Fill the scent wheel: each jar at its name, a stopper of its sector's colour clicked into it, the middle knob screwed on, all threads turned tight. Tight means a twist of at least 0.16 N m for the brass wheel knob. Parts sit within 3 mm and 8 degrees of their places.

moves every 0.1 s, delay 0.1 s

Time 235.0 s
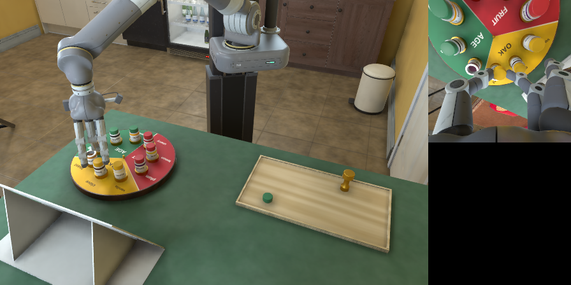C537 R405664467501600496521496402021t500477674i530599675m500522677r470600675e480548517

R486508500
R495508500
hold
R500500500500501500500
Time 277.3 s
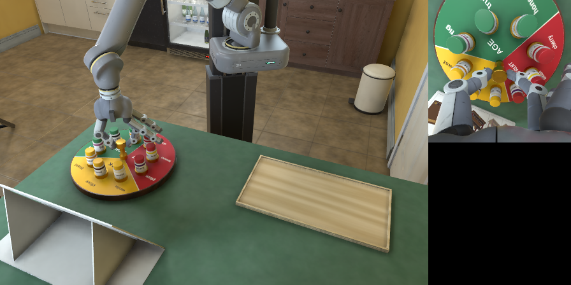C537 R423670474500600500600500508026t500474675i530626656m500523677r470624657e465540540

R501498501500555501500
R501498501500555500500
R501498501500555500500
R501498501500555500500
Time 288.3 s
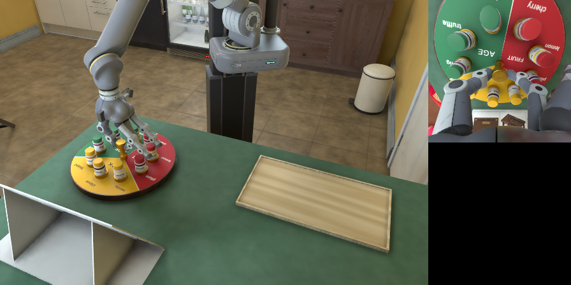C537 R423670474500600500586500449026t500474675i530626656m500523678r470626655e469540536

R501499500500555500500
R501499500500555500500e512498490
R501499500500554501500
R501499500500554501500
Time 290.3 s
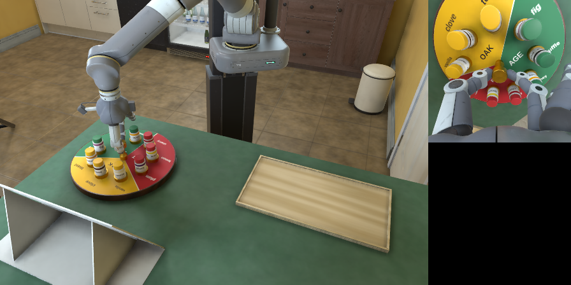C537 R423670474500600501499499600026t500475675i530626656m500523678r470626655e502550505

R501499500500525500500
R501499500499520500500
R501499500499518500500
R501499500500517500500
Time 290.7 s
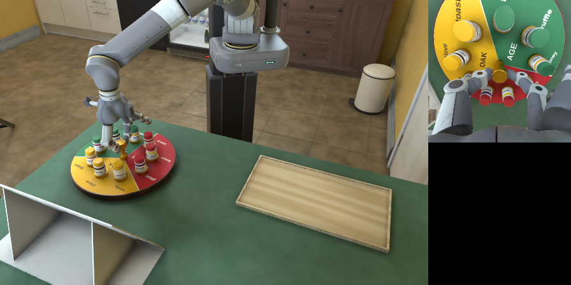C537 R423670474500600500540500591026t500474675i530626656m500523678r470626655e505554502

R501499500500517500500
R501499500500518500500
R501499500500518500500
R501499500500518500500
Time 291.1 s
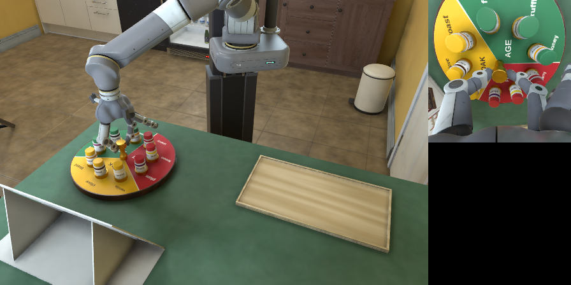C537 R423670474500600500564500577026t500474675i530626656m500523678r470626655e507557500

R501498500500518500500
R501498500500518500500
R501499500499519500500
R501499500499519500500
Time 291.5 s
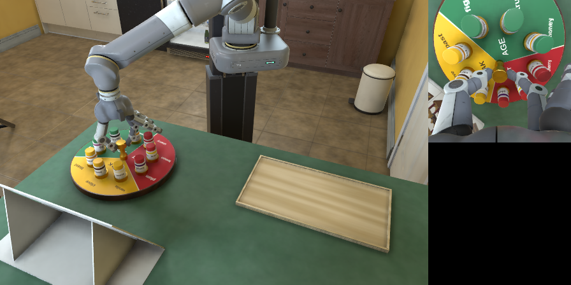C537 R423670474500600501582499557026t500474675i530626656m500523678r470626655e509560498

R500499501500519500500
R500499502500518501500
R500500501500495500500
hold
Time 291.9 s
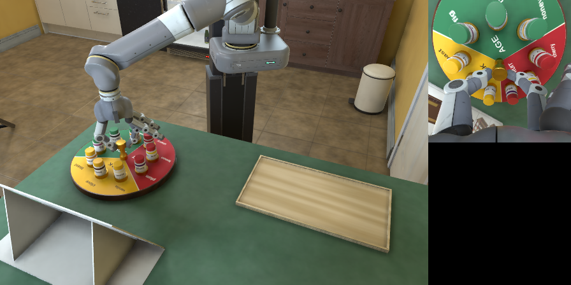C537 R423670473500600500594500533025t500474675i530626656m500522677r470626655e512563496

hold
hold
hold
R499499503t500527488m500459478
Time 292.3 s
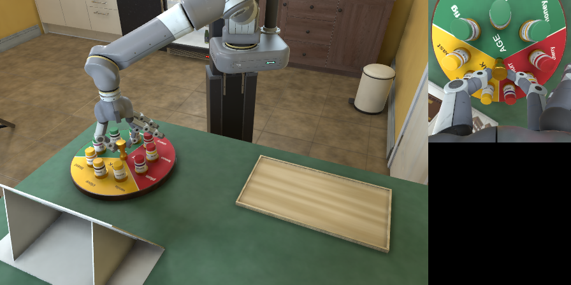C537 R423670473501600500591499542024t500475675i530626656m500522677r470626655e510562497

Rt500507498m500489497
R499498503t500499500m500501500
Rt500498500m500502500
R498498503t500497500m500503500
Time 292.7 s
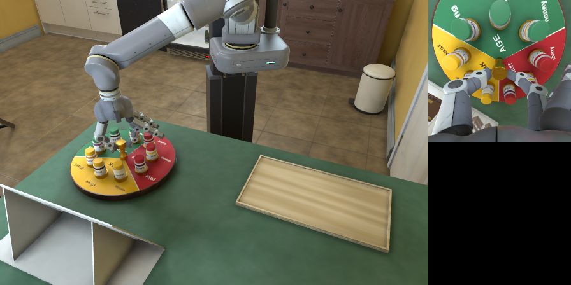C537 R423670473501600500591499542029t500472675i530626656m500524678r470626655e511562497

R499497503t500495500m500505500
R500493501t500485500i500499501m500515500r500499501
R500486500m500515500
R500475500t500491500m500510500r500499501
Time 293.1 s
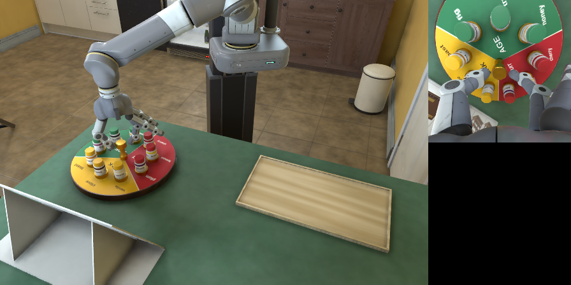C537 R423668474501600500590499543047t500464676i530626656m500534678r470626656e511561497

R500465502
R504459505
R509457510
R515460518
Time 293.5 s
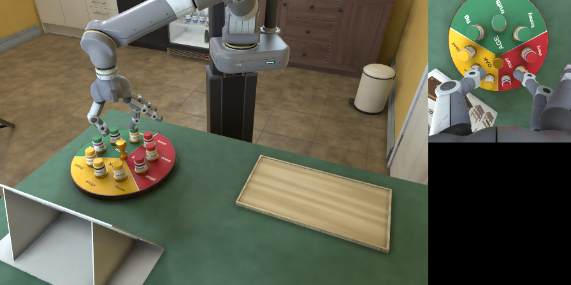C537 R424652475500600500590500543059t500458676i530625657m500540678r470625656e513553501

R519465525
R522473529
R524480530
R521487527
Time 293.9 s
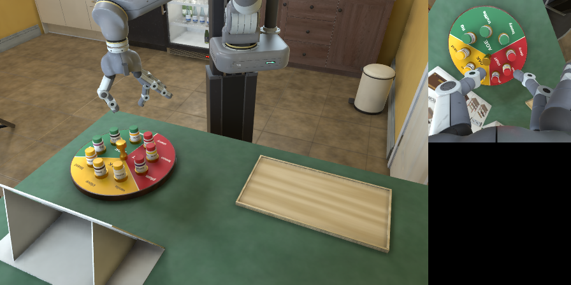C537 R433638486500600499590500543059t500458676i530625657m500540678r470625656e522540509

R517492521
R512496515
R508497509
R504499505
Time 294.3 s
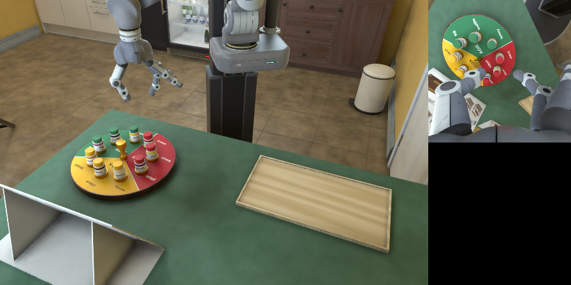C537 R440634495500600499590500543059t500458676i530625657m500540678r470625656e530533516

hold
hold
hold
hold
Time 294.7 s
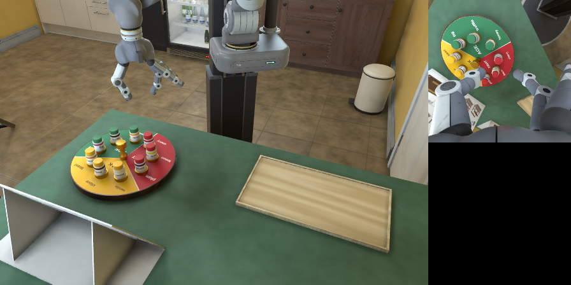C537 R440634495501600500590500543059t500458676i530625657m500540678r470625656e531533517

hold
hold
hold
hold
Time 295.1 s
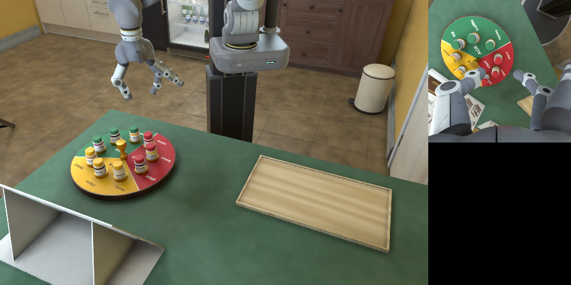C537 R440634495501600500590499543059t500458676i530625657m500540678r470625656e531533517

hold
hold
hold
hold
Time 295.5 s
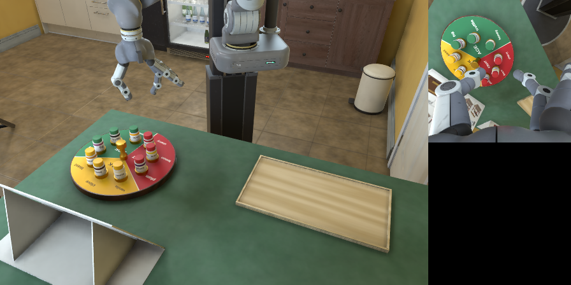C537 R440634495501600500590499543059t500458676i530625657m500540678r470625656e531533517

done
